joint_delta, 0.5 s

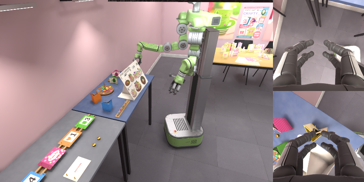R joints 16 -9 75 35 147 103 -56, 573 -338 160, 24 -8 -97, -96 -15 -23, 12, tips 18 -14 147, 18 14 146, -18 14 146, -18 -14 146. L joints 62 -26 51 104 141 149 149, 319 463 233, 41 4 -91, -13 -99 -11, 25, tips 18 21 147, 18 -20 146, -18 -20 146, -18 20 146. Torso joints 840. Base. Camera 640 1578 952, -2 -85 -53, -100 5 -4

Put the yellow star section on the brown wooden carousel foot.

R501651436353500508085501i500500500m500500500r500500500 L500500500500500500500501t500500500i500500501m500500501r500500501
